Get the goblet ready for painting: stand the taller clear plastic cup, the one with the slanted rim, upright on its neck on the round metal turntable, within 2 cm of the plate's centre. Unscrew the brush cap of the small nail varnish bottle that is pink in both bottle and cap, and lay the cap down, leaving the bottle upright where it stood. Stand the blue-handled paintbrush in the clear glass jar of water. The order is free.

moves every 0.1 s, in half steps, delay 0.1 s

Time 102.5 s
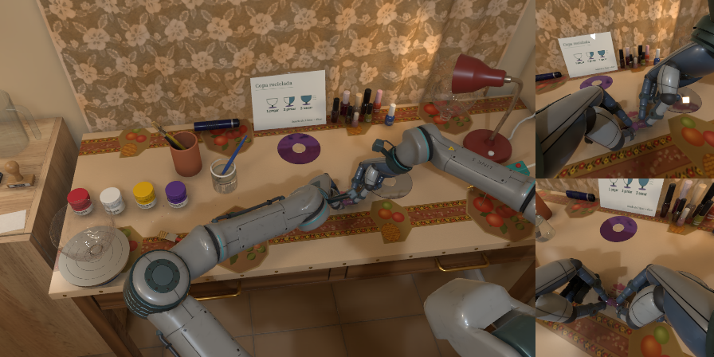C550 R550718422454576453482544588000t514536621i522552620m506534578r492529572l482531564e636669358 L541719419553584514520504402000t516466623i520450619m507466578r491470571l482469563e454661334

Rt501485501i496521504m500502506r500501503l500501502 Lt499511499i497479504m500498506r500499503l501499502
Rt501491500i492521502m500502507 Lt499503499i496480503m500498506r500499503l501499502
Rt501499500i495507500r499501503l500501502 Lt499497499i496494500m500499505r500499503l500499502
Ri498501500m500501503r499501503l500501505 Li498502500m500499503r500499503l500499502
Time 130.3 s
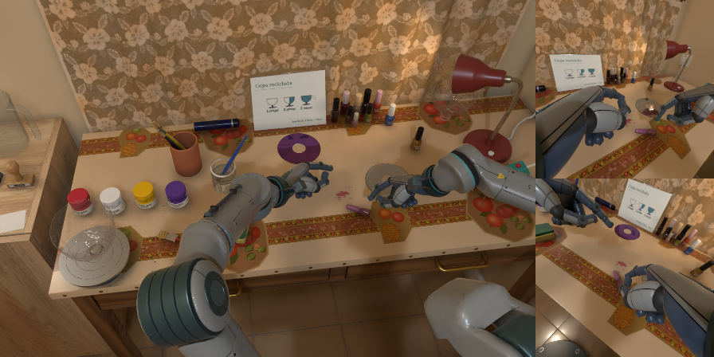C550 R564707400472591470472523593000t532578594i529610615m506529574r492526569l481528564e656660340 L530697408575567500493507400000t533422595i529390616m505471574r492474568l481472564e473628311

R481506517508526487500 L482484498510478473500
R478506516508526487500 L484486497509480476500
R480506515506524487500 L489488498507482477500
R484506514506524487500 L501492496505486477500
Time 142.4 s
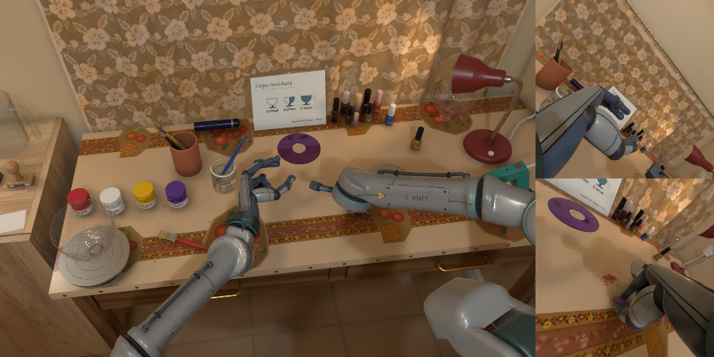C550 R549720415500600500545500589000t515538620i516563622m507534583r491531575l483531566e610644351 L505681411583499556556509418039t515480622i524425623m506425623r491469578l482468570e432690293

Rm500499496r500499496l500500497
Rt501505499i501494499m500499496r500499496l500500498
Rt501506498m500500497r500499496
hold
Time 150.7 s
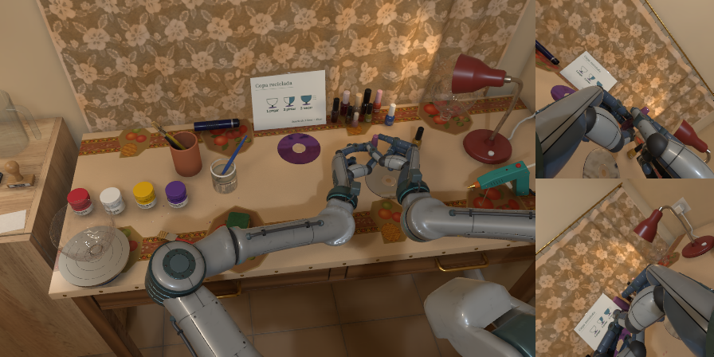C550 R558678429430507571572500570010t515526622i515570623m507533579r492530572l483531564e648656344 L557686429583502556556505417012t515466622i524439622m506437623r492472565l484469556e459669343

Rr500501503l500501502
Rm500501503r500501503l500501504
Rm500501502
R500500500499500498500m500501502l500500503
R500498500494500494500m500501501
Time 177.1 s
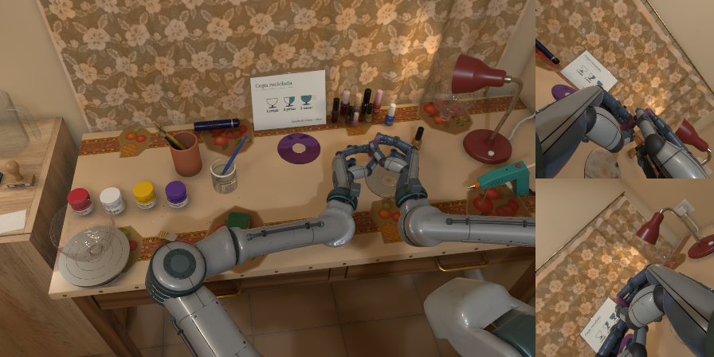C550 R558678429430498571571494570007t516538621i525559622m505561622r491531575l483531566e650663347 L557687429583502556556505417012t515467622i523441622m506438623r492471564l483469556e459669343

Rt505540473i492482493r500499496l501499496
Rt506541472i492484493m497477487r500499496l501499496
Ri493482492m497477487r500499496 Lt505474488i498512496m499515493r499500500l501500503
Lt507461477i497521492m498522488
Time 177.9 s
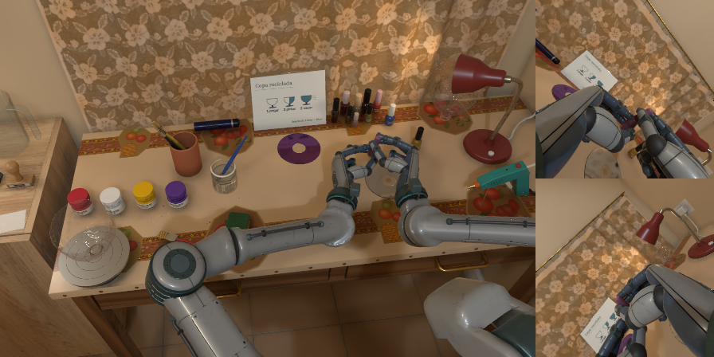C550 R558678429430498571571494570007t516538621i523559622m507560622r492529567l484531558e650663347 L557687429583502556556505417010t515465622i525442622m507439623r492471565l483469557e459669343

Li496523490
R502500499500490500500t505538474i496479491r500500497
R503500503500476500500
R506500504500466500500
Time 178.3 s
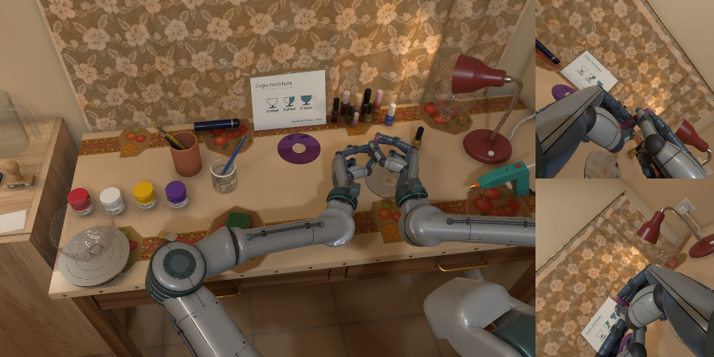C550 R558678429428498569569494572007t517538621i526559622m507560622r492529566l483531557e651664347 L556687429583502556556505417010t515465622i524442622m507439623r492471565l483469557e459669343

R506498506502462499500t505541472i491485493
R503500503501470497500
R502500499t506542472m498480489
R499500498
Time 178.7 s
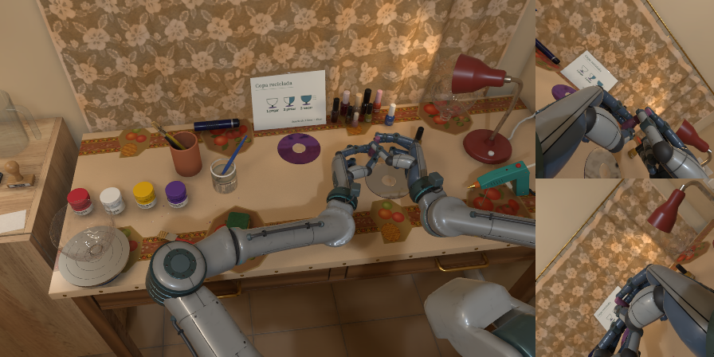C550 R558678430414498551551494586007t516536621i524557621m507559622r492529565l483531557e659670342 L557687429583502556556505417010t515466622i524442622m507439622r492471565l483469557e459669343

R497500499500498500500i498482493
hold
hold
R501498502500482500500
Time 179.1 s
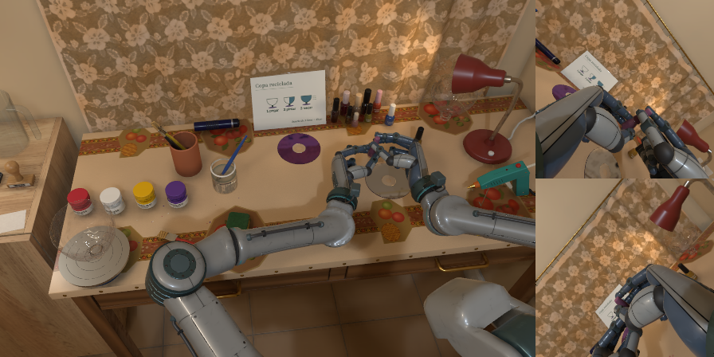C550 R558678429413498549549493587007t517536621i528556621m505559622r492529565l483531557e660670342 L556687429582502556556505418010t515466622i524443622m507439622r492471565l483469557e459669343

R502498506502466499500
R504500507502462499500
R504498507502460499500
R502498506502460499500 Lt509457471i495521491
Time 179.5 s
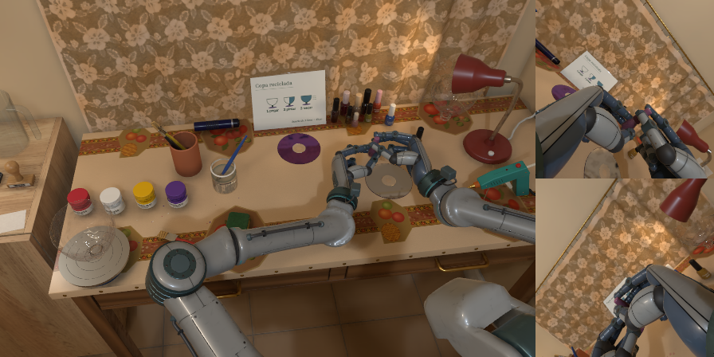C550 R558678430405498532532493594006t517535622i529555621m506558622r492529565l483531557e663674340 L557687429583502556556505418010t515466622i524443622m507439622r492471565l483469557e459669343

R502500506501464497500t506543471
R504502505499478498500
hold
hold
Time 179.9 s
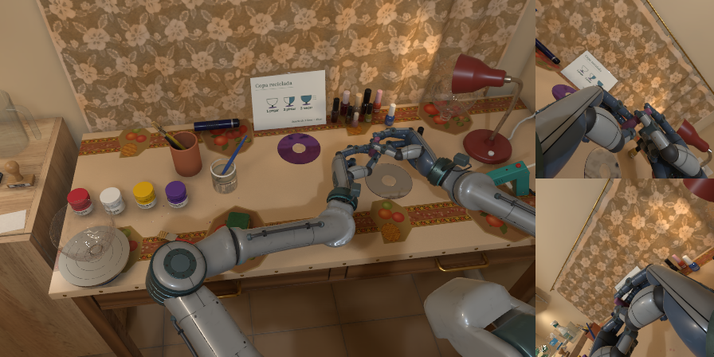C550 R558678430400499509509492599006t517535622i529554621m505557621r492529565l483531557e664686340 L557688429583502556556505417010t516466622i526443622m507440622r492471565l483469557e459669343

hold
Rt505541474m499483491
Rt503534481i492489496m500487494r500500497l501500500
Rt502528486i492493497m499492496
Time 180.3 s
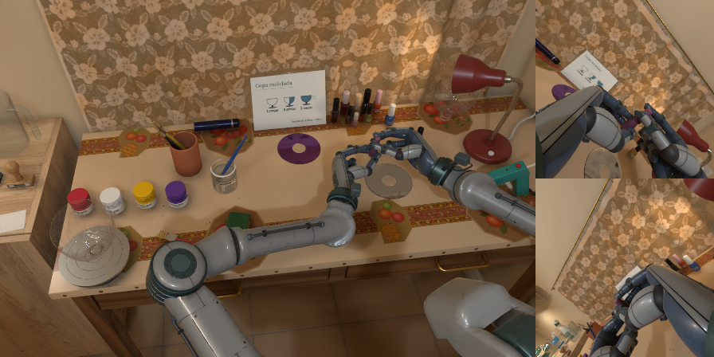C550 R558678430400499508508492599006t517535622i529554621m507557621r492529565l483531557e664687340 L557687429583502556556505417010t516466622i526443622m507440622r492471565l483469557e459669343

Rt501524489i494495498m498495498
Rt501520491i498497499m499495498r500500498l500500501 Li493521491m498522488
Rt501517493i500497499m499495498
R502500499500498500500t500514494i500498499m499495498 Lt507459474i494520492m498520489
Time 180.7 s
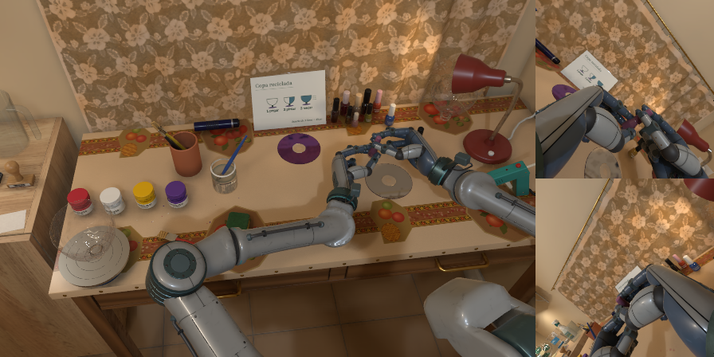C550 R558678430400499508508492599006t517537621i522558621m507559622r492529564l484531556e664687340 L557687429583502556556505417010t516466622i526443622m506440622r492471565l483469557e459669343

Rt500512495m499495498 Lt506466481i495516494m500516492r500500498
Rt499511495 Lt505472486i497513495m499513494
R500500500t499510496 Lt505475489i500510497m498511496
Rt499508497i500498500m500496499 Lt505478490i498509497m499509496
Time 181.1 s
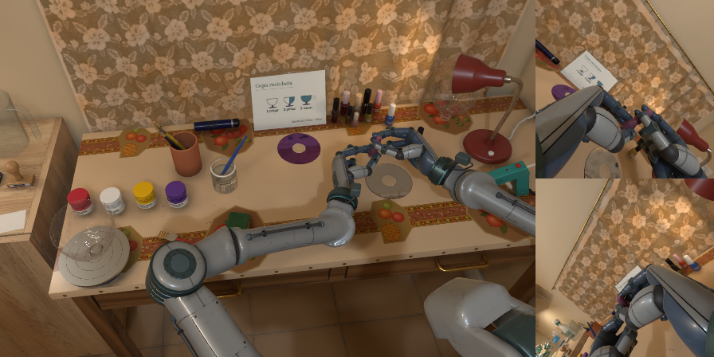C550 R559678430400499508508492599007t517537621i523559621m506560622r492528564l483531556e664688340 L557687429583502556556505417011t515467622i523442622m507440622r492471564l483469557e459669343

Rt499509497 Lt504480492i499508498m500509497
Lt504482493i498507498m499508497
Rt499507497r500500499 Lt504483494i499507498
Rt500502499i500499499m500499499 Lt504484494i499506498m499507497
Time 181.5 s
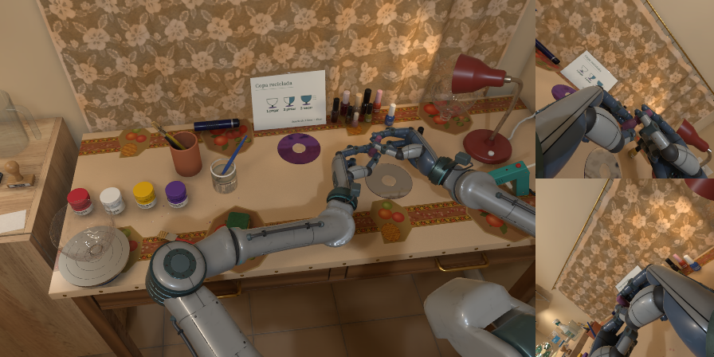C550 R558678430400499508508492599007t517537621i523559622m506560623r492528564l483531556e664688341 L557687429583502556556505417011t515467622i523442622m506439623r492471564l483469557e459669343

Rt500498500i500501500m500501500r499500500l500500499 Li499505498
Rt500497500i500503500m500503500r499500500l500500499 Li499505499m500506498
Rt500495500i500505501m500505500r500500499l500500501 Lt503485495
Rt499491500i500510501m500508500r500500503l500500502
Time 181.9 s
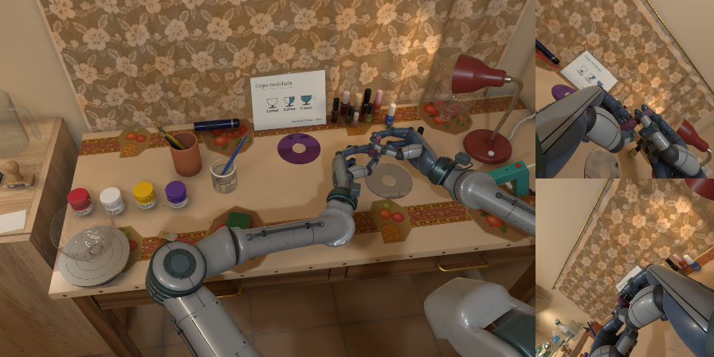C550 R558678430400499507508492599011t517535621i523561622m507562623r492528564l483531555e664688341 L557687429583502556556505417012t516467622i523441622m506439622r492471564l483469557e459669343

Ri500510500m500506500r500501509l500500507 Li499507498
Ri501504500m500503500l500501511
Rt499498500i501499500r500502509l500501507
Rr500502505l499501505
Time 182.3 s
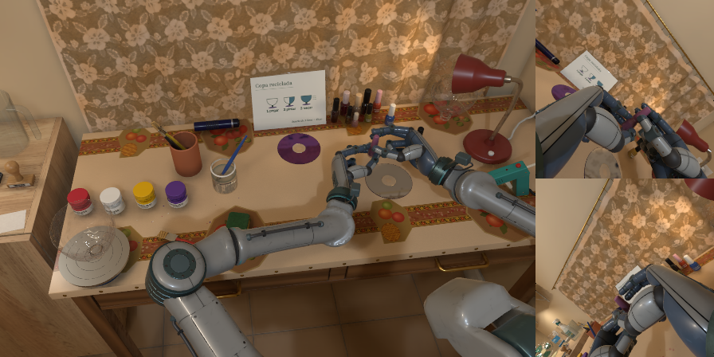C550 R559678430400499507508492599028t516527621i523571622m507569623r492529571l483531562e664688340 L557687429583502556556505417012t516466622i524440622m506438623r492471564l483469557e459669343

R499500498500502500500r500501503
R497498497500516500500r499501502l500501505e501460496 Lt501487495
R498498494500530500500
R501500496498538501500
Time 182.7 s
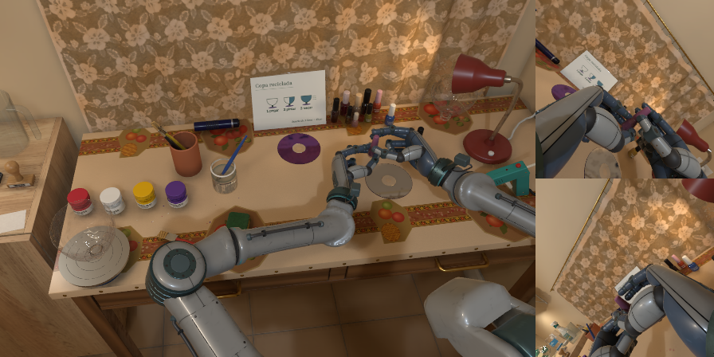C550 R558678430401499512512492599028t515526621i524569623m507569623r492531577l482532568e664684340 L557687429583502556556505417012t516466622i524440622m506438623r492471564l483469557e459669343

R501502496498540501500
R499502496498538501500
R497502497498538501500
R494500496500538500500
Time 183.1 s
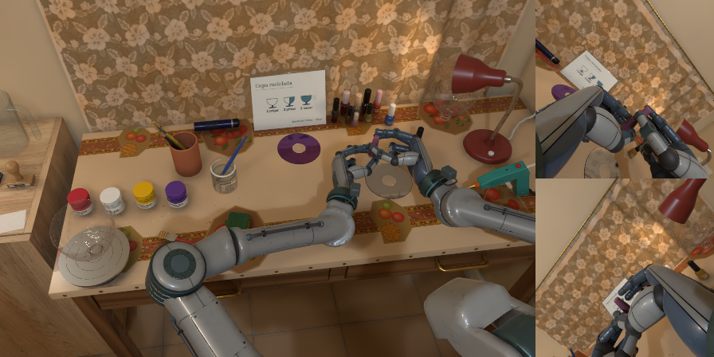C550 R559678430408498540540493592028t515526621i524569623m507569623r491531578l482532570e662673340 L557687429583502556556505417012t516466622i524440622m506438623r492471564l483469557e459669343

R494500496500538500500
R494500496499538503500
R494500496499536503500
R495500498500522500500
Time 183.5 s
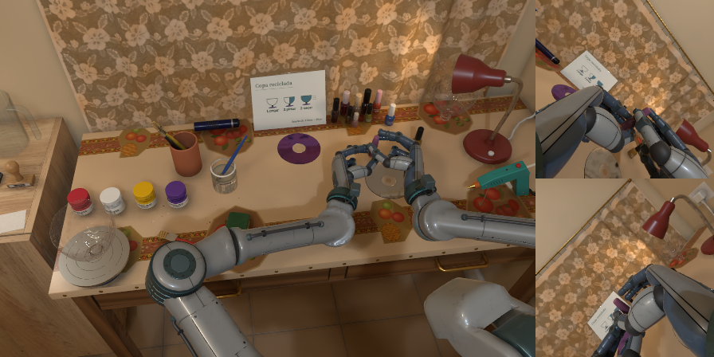C550 R559678430423498564564494577028t515526621i524569623m507569623r491531578l482532570e654666345 L557687429583502556556505417012t516466622i524440622m506438623r492471564l483469557e459669343

R496500499500508500500
Lt500487495m500507497
hold
hold
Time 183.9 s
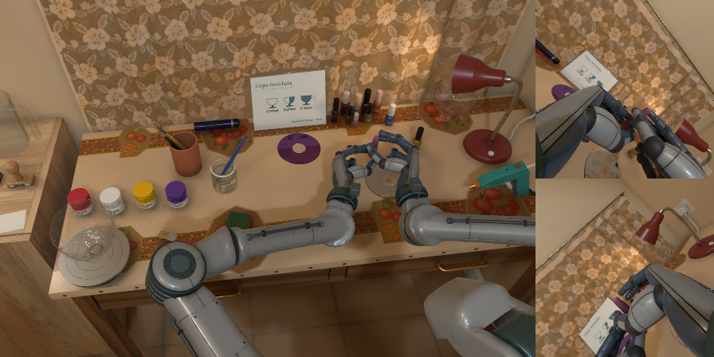C550 R559678430430498571571494570028t515526621i524569623m507569623r491531578l482532570e650663347 L557687429583502556556505417012t515466622i524441622m506438623r492471564l483469557e459669343

hold
R500498500
R498498501
hold
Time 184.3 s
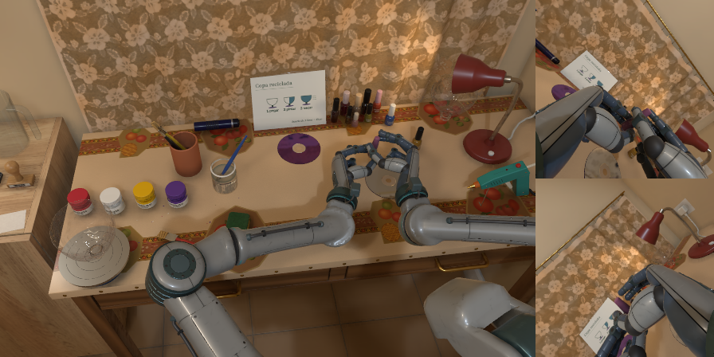C550 R558678430430498571571494570028t515526621i524569623m507569623r491531578l482532570e650663347 L557687429583502556556505417012t514466622i524441622m506438623r492471564l483469557e459669343

hold
hold
R502504495503500501500t500504500i500497500m500496500
R502506489505502502500
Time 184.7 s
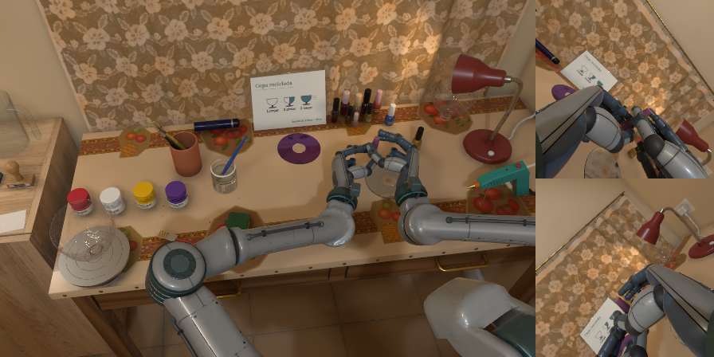C550 R558678430430498571571494570028t515526621i524568623m507569623r491531578l482532570e649663347 L557687429583502556556505417012t514466622i524441622m506438623r492471564l483469557e459669343

Ri500496500m500496500
Rt500503500i500496500m500496500
Rt500503500i500496500m500496500
Rt500503500i500496499m500496500
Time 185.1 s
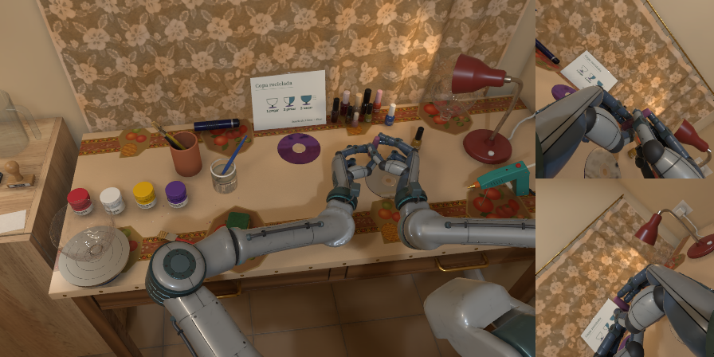C550 R559678428431496572572494569019t515530621i524564623m507564623r491531578l482532570e649663348 L557687429583502556556505417012t514466622i524441622m506438623r492471564l483469557e459669343

Rt500503500i500496499m500496500
Rt500503500m500495500
Rt500499500i499500500m500501500
hold
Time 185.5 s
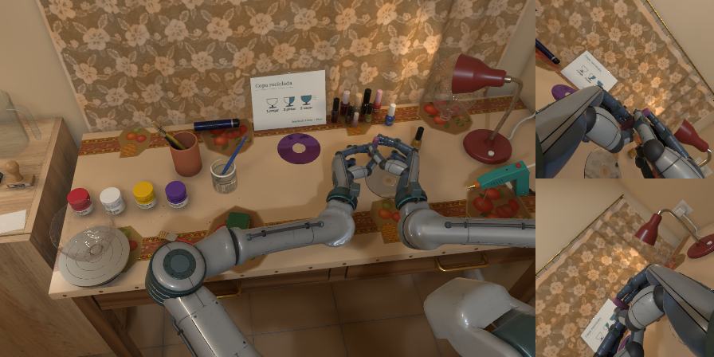C550 R559679428431496572572494569012t515533622i524560622m507560623r491531578l482532570e649663348 L557687429583502556556505417012t514466622i524441622m506438623r492471564l483469557e459669343

Lt502487496m500508497
hold
Rt500501500i500504501m500499500
Rt500507498i500501500m499496498r500499498l501500500
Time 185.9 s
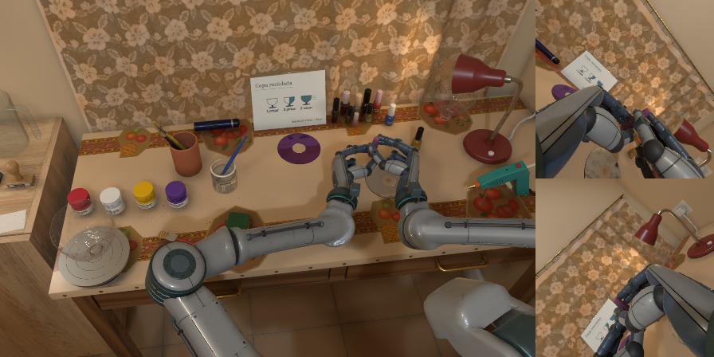C550 R559679428431496572572494569015t515532622i523561622m507562623r491531578l482532570e649663348 L557687429583502556556505417012t515467622i524441622m507438623r492471564l483469557e459669343

Rt501512496i500497499m499493497r501499496l501499496
Rt501514495i499494498m499492497
R500502500r500499496l502499496
Rt501511496m500492497r500499496l502500496
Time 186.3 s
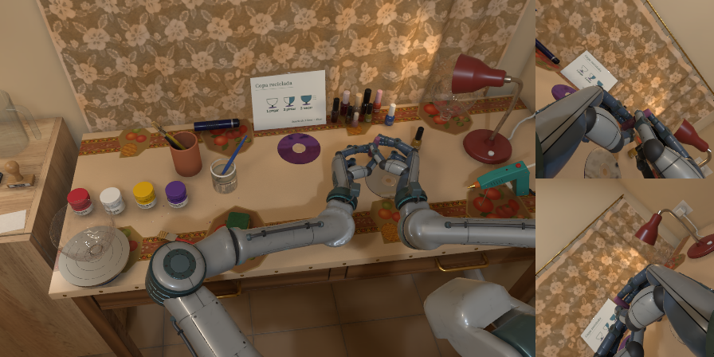C550 R559679428431496572572494569010t516536621i523561622m506561622r492531575l483531566e649663348 L557687429583502556556505417012t514467622i524441622m507438623r492471564l483469557e459669343

Rr500499496l501500496
Rr500499496l501499496
Rr500499496l500499496
Rt500511496r500499496
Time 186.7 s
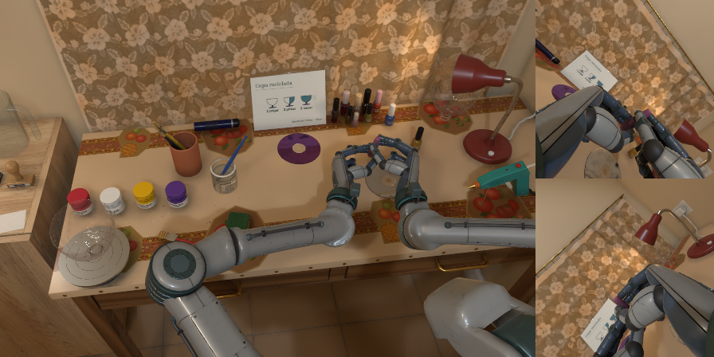C550 R559679428431496572572494569010t516536621i523561622m506561623r492529571l484531561e649663348 L557687429583502556556505417012t514467622i524441622m507438623r492471564l483469557e459669343

Rr500499496l500500498 Lt505476490i498511497m499514494r499499499l500500502
Rr500500496l500501498 Lt507462479i497519493m498521489r499499500
Lt508457473i496523491m498525486r499500499
Lt508456472i494524490m497527485l501500501
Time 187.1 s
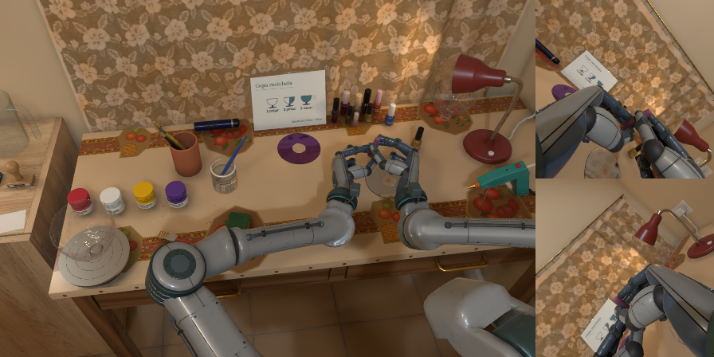C550 R559679428431496572572494569010t516536621i523560622m506561623r492528566l483531557e649663348 L556687429583502556556505417010t515466622i526442622m509438623r492471565l483469557e459669343

Rr500500497 Li494523490l501500500
Lt509455471r500500498
Lt509455470
R500500500t501522490i499490497m499486493r500501499l501500502
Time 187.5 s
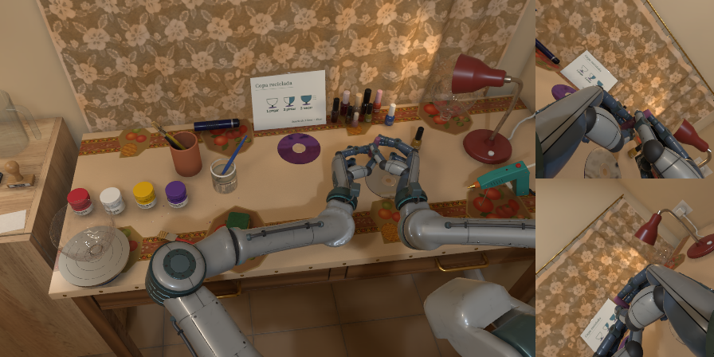C550 R559679428431496572572494569010t516536621i523561622m506561623r492529565l483531556e649663348 L557687429583502556556505417010t515466622i523443622m505440623r492471565l483469557e459669343

Rt504535480i498482494m498479489
Rt505538475i497479492m498476486
Rt505539475i497479492l500500501
Rr499500498
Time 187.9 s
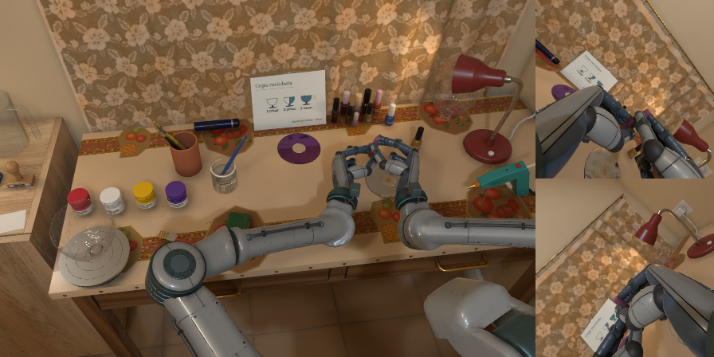C550 R559679428431496572572494569008t516537620i521560622m508560622r492529565l483531557e649663348 L557687429583502556556505417010t515466622i523443622m505440623r492471564l483469557e459669343

Rm497476486
Rt504540474i492482493l501500500
R503498503502488499500 L499500503500512500500
R504498507504466501500 L498500505498534501500
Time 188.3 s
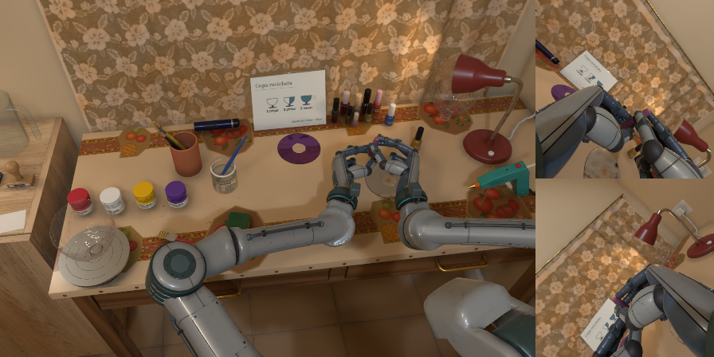C550 R559679428430496571571494570007t516537621i523559622m507560622r492529565l483531557e650663348 L557687429583502555555505417010t515465622i523442622m505439623r492471564l483469557e459669343

R504502507504448501500t506539474i499479492m497477487r500500498 L499498509496552501500
R504502507502440499500 L499498509496560501500
R502502506502440499500t507541473i501481493e543542470 L499498509496560501500
R504506505501454497500t506542472m498480489 L494502508497544503500t506460474i496523489m499522487
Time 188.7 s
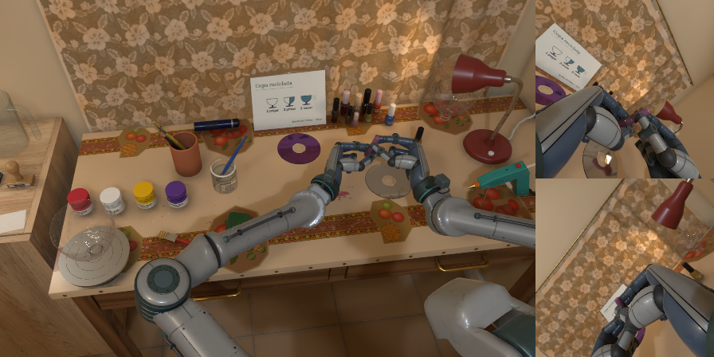C550 R559678429409494540541491591007t516536621i517558621m506557621r492529564l483531557e660671341 L558687429598503520520504402000t516458619i522446621m505449619r492471564l483469557e453677339

R506504504501472497500 L490506508499526503500t505466478i496523489m499512493
R504500501500478500500t505541472i503480492 L491500505500520500500m499510495
R502496499500480500500 L494500506497518499500
R501498502502480499500 L496502508498520501500t506463475i496521489m499509495
